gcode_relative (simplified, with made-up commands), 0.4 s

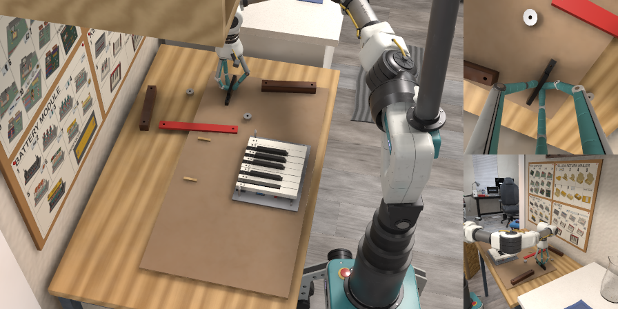R 487 -476 37, 0 0 -100, 98 -21 0, 7, tips 0 -13 199, 5 6 198, -5 6 198. Base. Camera 419 1043 1513, 3 -64 -77, -100 -3 -1

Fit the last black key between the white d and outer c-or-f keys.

G91 G1 X-0.9 Y3.7 Z31.5 A0.0 B0.1 C-1.3 S0.0
M100 (index) 1.1 -0.1 0.1
M100 (middle) -1.7 -0.1 0.1
